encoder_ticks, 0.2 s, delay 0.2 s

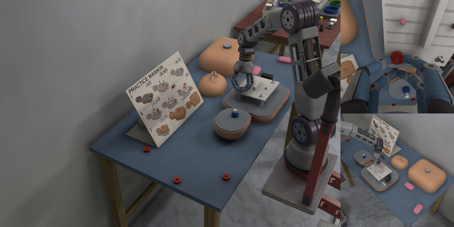R joints 34 19 112 10 57 136, 712 -223 119, -2 19 -98, -100 -8 0, 23, tips 16 -20 147, 18 19 146, -18 5 142, -18 -5 142. Torso joints 311. Base. Camera 129 1196 1108, 47 -65 -60, -83 -55 -5
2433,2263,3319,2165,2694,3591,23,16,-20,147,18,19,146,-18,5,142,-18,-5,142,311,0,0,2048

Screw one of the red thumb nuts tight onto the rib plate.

2436,2260,3324,2173,2686,3629,8,19,1,139,17,-6,136,-18,-9,135,-18,9,135,311,0,0,2048
